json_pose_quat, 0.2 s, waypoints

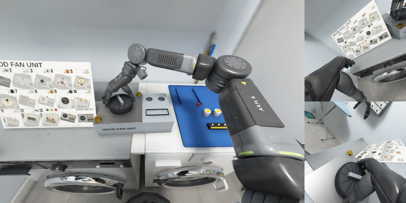R 516 -24 120, -1 -1 -100, -1 100 -1, 96, tips 16 -16 122, 21 110 122, 4 109 124, -12 103 122, -28 102 104. L 331 421 204, 0 0 -100, -100 9 0, 96, tips 15 12 123, 21 -106 124, 4 -106 125, -13 -107 122, -28 -104 102. Base. Head -20 35. Camera 141 -29 446, 69 -28 -67, -34 -94 5
{"right": {"position": [0.516, -0.024, 0.120], "rotation": [0.004, 0.005, -1.000, 0.006], "gripper": 0.096, "thumb": [0.016, -0.016, 0.122], "index": [0.021, 0.110, 0.122], "middle": [0.004, 0.109, 0.124], "ring": [-0.012, 0.103, 0.122], "little": [-0.028, 0.102, 0.104]}, "left": {"position": [0.331, 0.421, 0.204], "rotation": [0.000, 0.674, -0.739, 0.001], "gripper": 0.096, "thumb": [0.015, 0.012, 0.123], "index": [0.021, -0.106, 0.124], "middle": [0.004, -0.106, 0.125], "ring": [-0.013, -0.107, 0.122], "little": [-0.028, -0.104, 0.102]}, "base": [0.000, 0.000, 0.000], "head": [-0.350, 0.610]}

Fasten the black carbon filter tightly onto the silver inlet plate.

{"right": {"position": [0.515, -0.024, 0.118], "rotation": [0.004, -0.215, -0.977, 0.001], "gripper": 0.095, "thumb": [0.013, 0.004, 0.125], "index": [0.019, 0.089, 0.127], "middle": [0.005, 0.096, 0.126], "ring": [-0.012, 0.099, 0.123]}, "left": {"position": [0.331, 0.422, 0.204]}}
